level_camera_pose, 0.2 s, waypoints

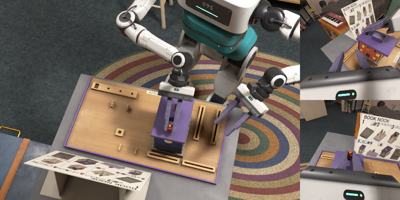R 49 1331 599, -18 62 -76, -97 0 22, 19. L 246 1316 594, -65 62 -44, -57 0 82, 50. Base. Camera 1550, -2 88 48, 100 2 0
R512833400482562424403500522019 L561829399435562456443500582050 B500500500

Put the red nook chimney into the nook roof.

R512833400481562424403500524000
